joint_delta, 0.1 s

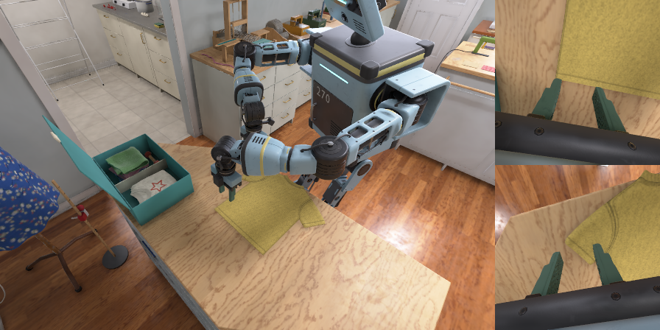R joints 103 17 -107 98 89 -73 59, 415 -33 105, -1 0 -100, -39 92 0, 44. L joints 92 17 -90 59 81 -82 65, 595 143 105, 4 2 -100, -38 92 1, 46. Torso joints 503. Base. Camera 737 704 818, -27 -66 -70, -93 37 0

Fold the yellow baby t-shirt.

R475484492471482513494500 L480472502441499511471498
